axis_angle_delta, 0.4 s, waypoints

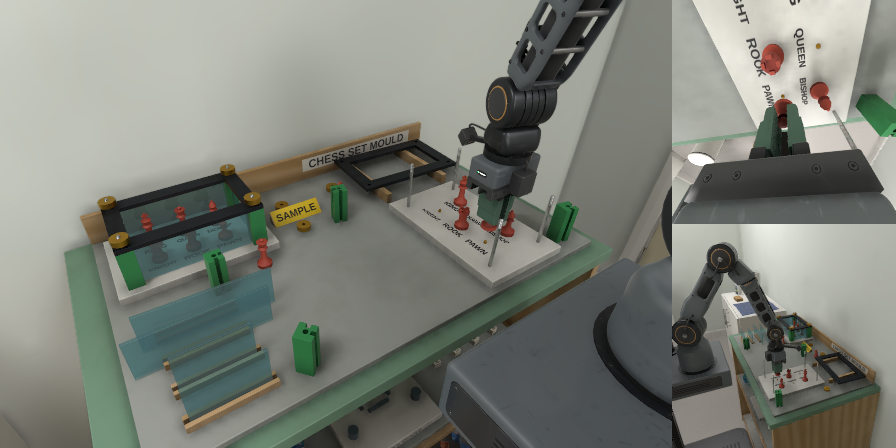R 382 -105 92, 0 0 -100, -1 -100 0, 12. Base. Camera 11 418 495, 70 -41 -58, -52 -85 -1

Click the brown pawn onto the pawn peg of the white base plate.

position: -0.1 0.2 -1.4; rotation: -0.39 -0.59 -0.71 0.3; gripper: 0.0
base: 0.0 0.0 0.0
